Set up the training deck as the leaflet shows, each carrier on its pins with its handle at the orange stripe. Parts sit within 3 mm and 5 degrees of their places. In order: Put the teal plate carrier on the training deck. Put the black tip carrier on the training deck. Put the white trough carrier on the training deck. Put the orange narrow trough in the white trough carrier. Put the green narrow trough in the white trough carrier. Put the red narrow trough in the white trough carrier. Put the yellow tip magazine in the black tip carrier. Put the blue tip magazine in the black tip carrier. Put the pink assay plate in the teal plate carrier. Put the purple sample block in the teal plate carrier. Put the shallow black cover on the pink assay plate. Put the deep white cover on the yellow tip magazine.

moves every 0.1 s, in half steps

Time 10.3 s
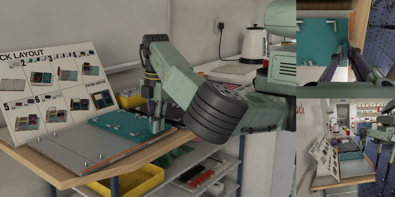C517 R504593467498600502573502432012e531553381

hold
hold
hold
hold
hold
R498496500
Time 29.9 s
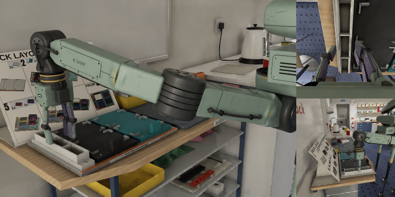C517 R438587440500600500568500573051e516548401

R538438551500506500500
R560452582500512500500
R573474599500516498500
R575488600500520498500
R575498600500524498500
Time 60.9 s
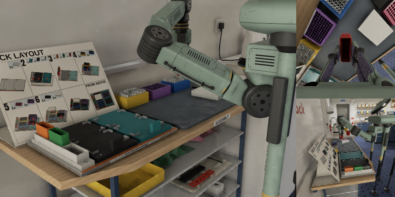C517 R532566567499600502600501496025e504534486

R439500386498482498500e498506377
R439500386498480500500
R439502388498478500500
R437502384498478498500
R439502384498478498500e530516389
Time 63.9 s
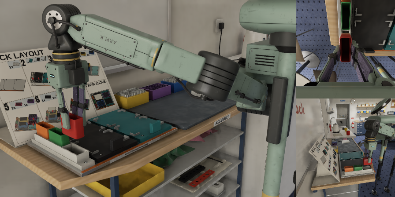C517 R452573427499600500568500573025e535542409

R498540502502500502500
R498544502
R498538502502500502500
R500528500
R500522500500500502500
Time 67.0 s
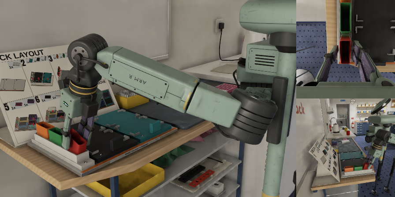C517 R452585426474594523568501573040e551560395

hold
hold
R500500500500500500477
hold
hold
hold
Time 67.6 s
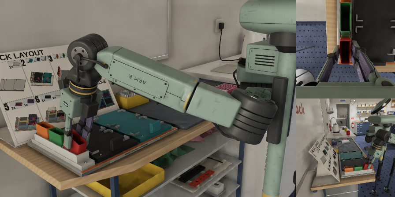C517 R452585426474594523568501573026e551560395

hold
hold
hold
hold
R500498500495500495500
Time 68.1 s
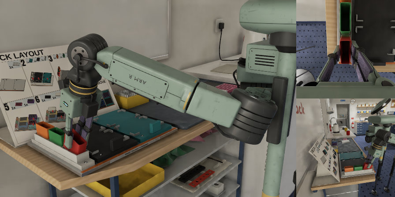C517 R452585426475594523568501573025e551560395

R498492500488500488500
R494486503483500480500
R495484505478500475500
R495482507476500473500
R495484505476500475500
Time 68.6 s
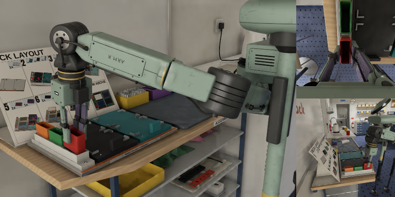C517 R451581427494600506568500573025e540549403

R496488503483500482500
R498494502
hold
hold
hold
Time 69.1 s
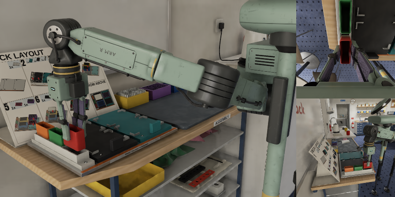C517 R451580428500600500568500573025e535546407

R498508500
R498514500
R500518500
R500518500
R500518500
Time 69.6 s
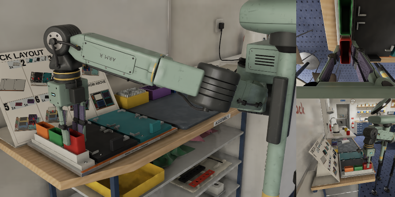C517 R451583428499600500568500573025e535547407

R500520500
R500518500
R500516500498500500500
hold
hold
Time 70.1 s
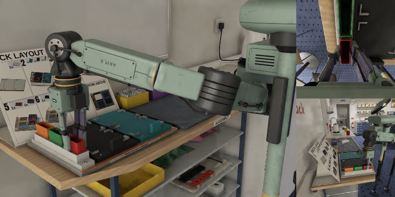C517 R451587428499600499568501573025e536549406

hold
R500502500500500500515
hold
hold
hold
R500500500
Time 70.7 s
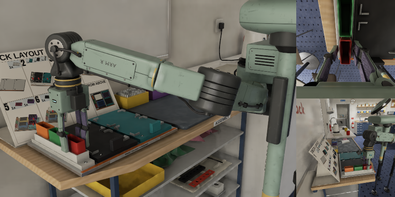C517 R451588428499600499568501573040e536549406

hold
R500492500
R500478500
R501454506
R502430514
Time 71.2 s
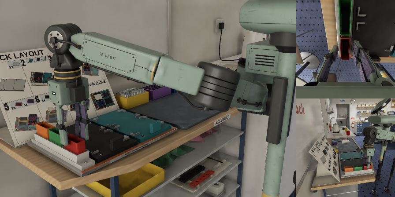C517 R451583428499600499568501573040e535547407

R509412533500502500540
R515408559500508500540
R523420586500518500540e482472527
R530446607500530498540e479490521
R535470618500540498540e476504518
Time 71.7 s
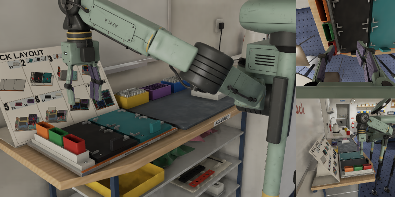C517 R457561449499600499579501561065e532538413

R538488624502548498540
R542498623502554498534e479496521
R542502625502560498500e477490525
R542500625502562500500
R540500626502564500500
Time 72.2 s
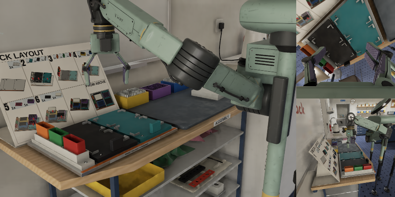C517 R469560481499600500599501513103e526537420

R538502626500564498500
R534502624500562498500
R530502625502558500500
R526502626502556500500
R523502628502552498500
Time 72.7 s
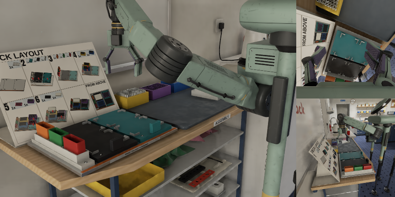C517 R478560514500600500591500459103e513537437

R517502629502546500500
R513510630502540500500
R506524626502534500500
R502546613502524502500
R498572597500514502500
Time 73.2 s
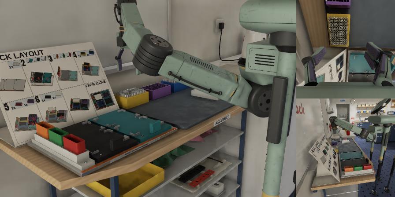C517 R481568547500600500574500433103e503538464

R496580567500506502500
R497576537
R498560512
R498544502
R498526500
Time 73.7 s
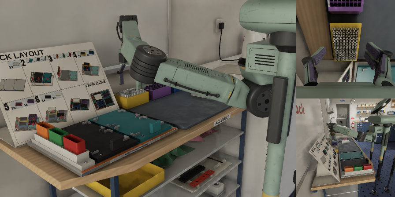C517 R481584554500600500573500432103e500546469

hold
R500502498
hold
hold
hold
R500510502
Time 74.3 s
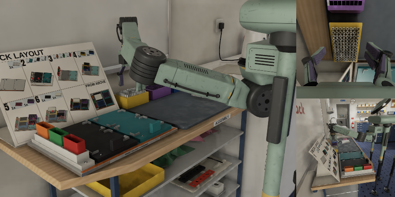C517 R481584554500600500573500432103e499547469

R502524502502500498500
R502540502
R500548500
R500540500
R500524500500500500473
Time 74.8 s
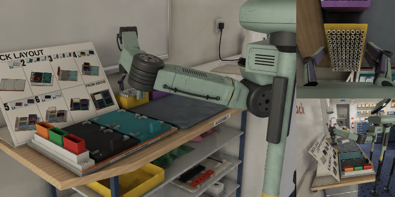C517 R481594555501600501573500432103e498551467

R500514500
hold
R500502500
hold
hold
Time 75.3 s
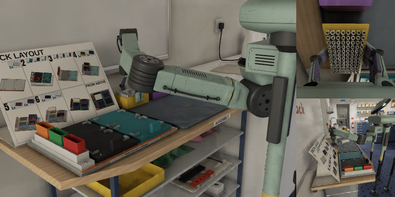C517 R481595554501600500573500432084e498552467

hold
hold
R500488500
R500472500
R500444500
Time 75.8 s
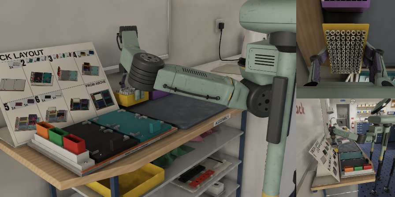C517 R481592554501600500573500432084e498551468

R500420500500500500490
R500396500
R500382500
R500376498
R499380490
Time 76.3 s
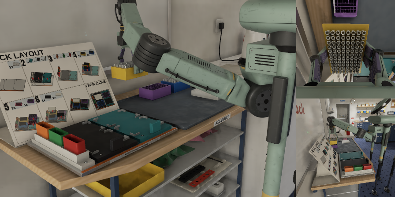C517 R481563554501600501573500432084e502538473

R497410452
R491442410
R477472386
R465486382e522494414
R453496388e525492424
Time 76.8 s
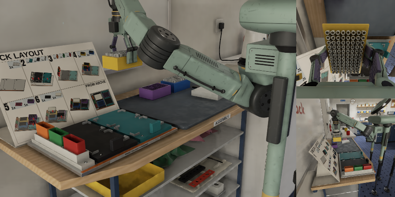C517 R476551532500600501573501432084e507532458

R442500391e523494438
R432500393e521496450
R428502395e515498463
R429500397e514496472
R431502397e513496476
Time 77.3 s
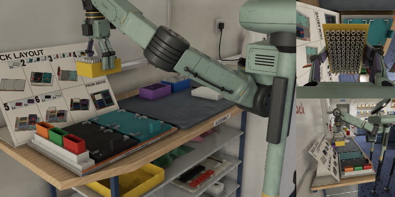C517 R456551502501600501573500432084e512531445

R438508394e512502472
R447520388
R464542394
R478564402
R489586423
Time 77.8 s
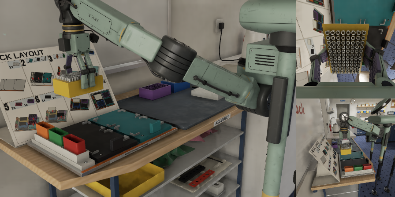C517 R445562475501600501573500432084e515536434

R494600442
R497594468
R499582480
R501554492
R502534498
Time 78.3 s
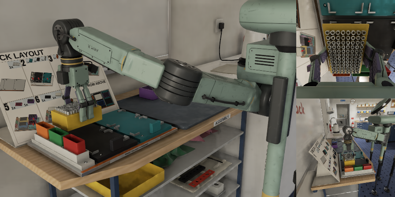C517 R445583468501600501573500432084e518548423

R500524500e505504493
R500522500e505496495
R500512500
hold
hold
R500504500
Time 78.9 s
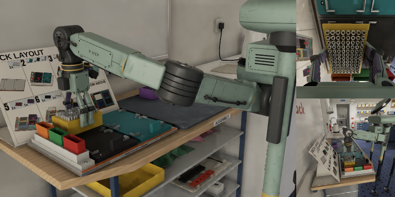C517 R445586468501600501573500432084e518548422

R500510500
R500514500
R500514502
R500514502
R500512500
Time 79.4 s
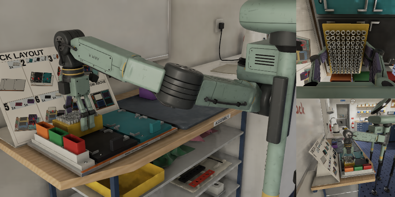C517 R445590468501600501573500432084e518550421

hold
hold
R500504500500500500515
hold
hold
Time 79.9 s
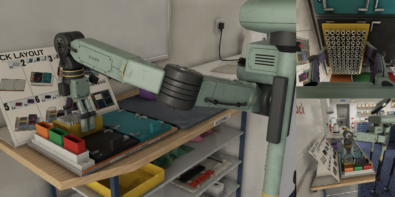C517 R445591468501600500573500432088e518550421

hold
hold
hold
R500492500
R500480500
R502458502
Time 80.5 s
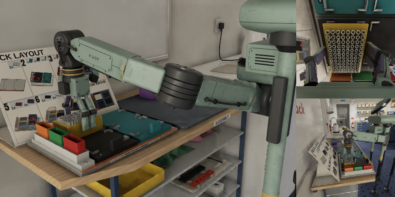C517 R445589468501600500573500432099e518550421

R503432506
R516422530498500500504
R540438567
R556460595
R562478606
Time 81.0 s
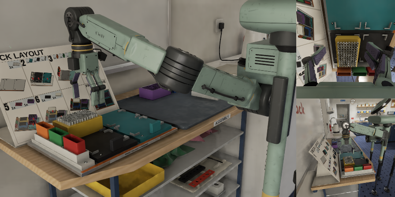C517 R451574478500600500573500432103e518541426

R564490610
R565496612
R564500610
R564502610
R564502610e483478549
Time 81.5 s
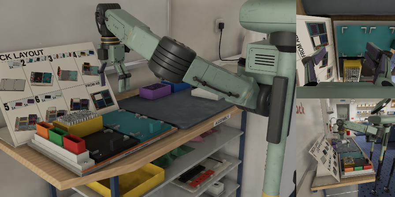C517 R468572506500600499573499432103e514536435

R565500614
R565500612
R564500610502500500500e472496569
R567500612e465510578
R564500610
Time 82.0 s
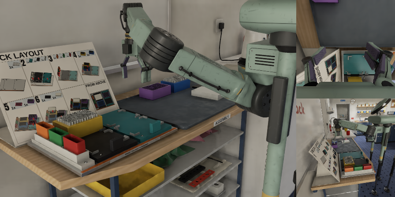C517 R488572539500600499573499432103e508533454

R564500610
R564500608e483498595
R565500612e481514606
R563502612e491510606
R564502610
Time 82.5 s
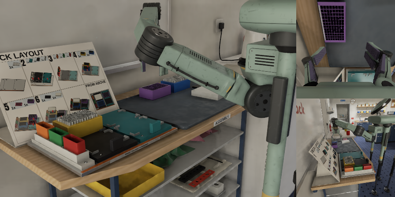C517 R506572568500600499573499432103e505533481

R566500610
R564502608
R562506610
R560514605
R556526597
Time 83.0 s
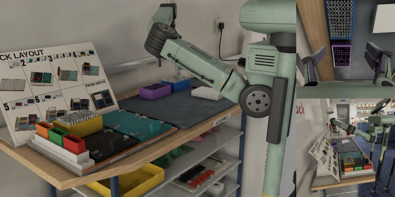C517 R524573596500600499573499432103e512533510

R546536578
R532544556
R514542530
R504536514
R501524506
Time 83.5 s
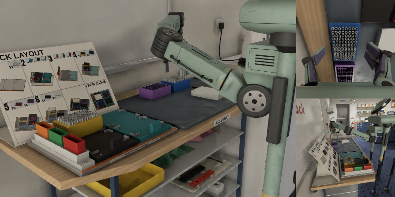C517 R532583609500600499573499432103e516538522

hold
hold
hold
hold
R498512500
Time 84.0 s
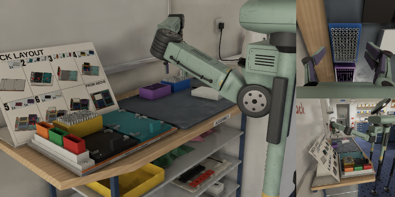C517 R532585609500600500573500432103e515538522

R498524500
R498540500
R498548500
R498540500
R500526500500500500473
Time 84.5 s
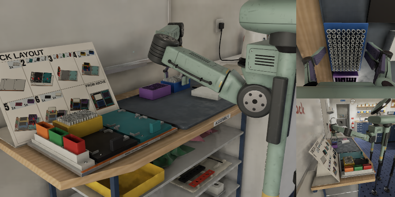C517 R532595610500600500573500432103e513543522

R500512500
R500506500
hold
hold
R500500500
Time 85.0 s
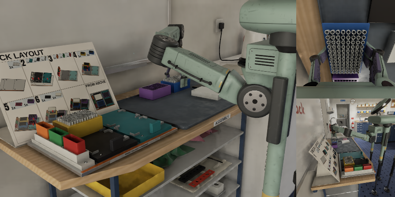C517 R532596610500600500573500432084e513543522

hold
hold
hold
R500486500
R500470498
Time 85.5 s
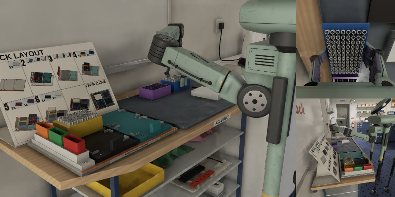C517 R532594610500600500573500432084e513543522

R497444492
R493424483
R484410458
R472412431
R462434406
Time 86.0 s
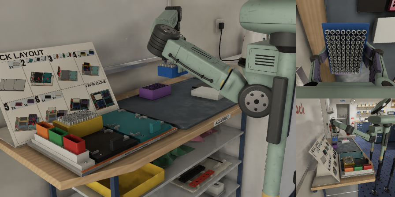C517 R528576601500600500573500432084e513534514

R458458391
R455480385
R453492382
R455498381
R455500381
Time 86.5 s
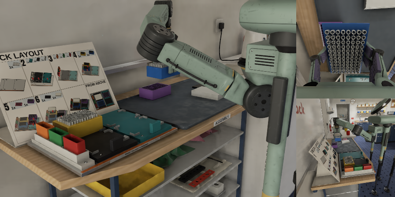C517 R516570571500600501573501432084e506532484

R453500382
R453502382
R452502380
R452502380
R452500380e523520396
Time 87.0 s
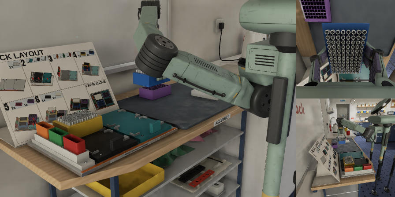C517 R501570538500600501573500432084e506537455

R452500380
R455500381e539516403
R455502383e551502408
R455500381e554502415
R453500382e562494422
